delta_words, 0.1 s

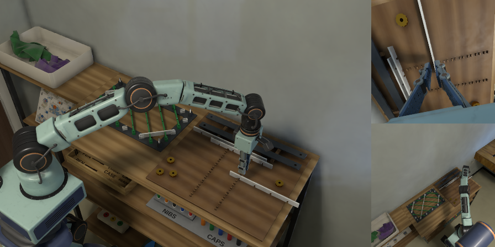R 207 1067 936, -1 100 0, -53 -1 -85, 12. Base. Camera 1147, 0 67 74, 100 0 0

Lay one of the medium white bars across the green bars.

R right 20 down 6 near 16 cw 1 B500500500
